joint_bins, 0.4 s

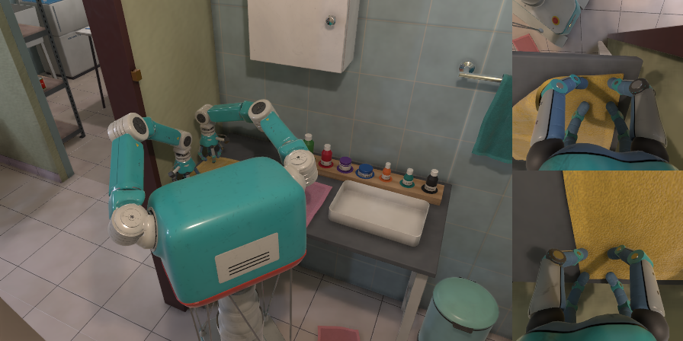R joints 101 31 -102 53 115 -75 -47, 606 -158 15, -2 -1 -100, 11 99 -1, 41, tips 0 -28 123, 28 0 123, 0 27 123, -27 0 123. L joints 126 14 -127 78 -37 51 141, 476 -2 14, 0 0 -100, 10 100 0, 42, tips 0 28 123, 27 0 123, 0 -28 123, -28 0 123. Torso joints 322. Base. Camera -824 296 1020, 73 -34 -59, -45 -89 -3

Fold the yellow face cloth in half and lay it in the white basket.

128 128 128 128 128 128 128 65 128 132 129 124 128 128 128 124 128 132 128 128 128 128 128 128 128 129 128 67 128 124 128 124 128 128 128 131 128 131 128 128 128 128 128 128
